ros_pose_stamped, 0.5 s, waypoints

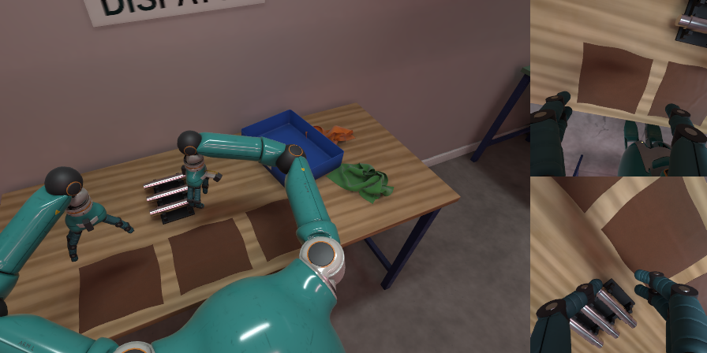R 519 -96 145, -1 0 -100, -70 71 0, 44, tips 0 -31 145, 12 30 146, -12 30 146. L 459 216 214, 0 0 -100, 0 -100 0, 126, tips 0 75 145, 12 -74 147, -12 -74 147. Base. Camera -181 104 977, 58 -37 -72, -53 -85 1
right_pose: {position: {x: 0.5185, y: -0.0959, z: 0.1449}, orientation: {x: 0.378, y: -0.926, z: 0.001, w: 0.003}}
right_gripper: {position: 0.0439}
right_thumb: {thumb_x: 0.0000, thumb_y: -0.0313, thumb_z: 0.1452}
right_index: {index_x: 0.0115, index_y: 0.0297, index_z: 0.1463}
right_middle: {middle_x: -0.0115, middle_y: 0.0297, middle_z: 0.1463}
left_pose: {position: {x: 0.4588, y: 0.2160, z: 0.2137}, orientation: {x: -1.000, y: 0.000, z: 0.000, w: 0.000}}
left_gripper: {position: 0.1261}
left_thumb: {thumb_x: 0.0000, thumb_y: 0.0752, thumb_z: 0.1454}
left_index: {index_x: 0.0115, index_y: -0.0741, index_z: 0.1465}
left_middle: {middle_x: -0.0115, middle_y: -0.0741, middle_z: 0.1465}
base: {forward: 0.0000, left: 0.0000, turn_left: 0.000}

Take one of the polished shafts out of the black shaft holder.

right_pose: {position: {x: 0.6107, y: -0.0298, z: 0.1242}, orientation: {x: 0.633, y: -0.774, z: 0.004, w: 0.004}}
right_gripper: {position: 0.0496}
right_thumb: {thumb_x: 0.0000, thumb_y: -0.0336, thumb_z: 0.1454}
right_index: {index_x: 0.0115, index_y: 0.0328, index_z: 0.1465}
right_middle: {middle_x: -0.0115, middle_y: 0.0328, middle_z: 0.1465}
left_pose: {position: {x: 0.4587, y: 0.2160, z: 0.2138}, orientation: {x: -1.000, y: 0.000, z: 0.000, w: 0.000}}
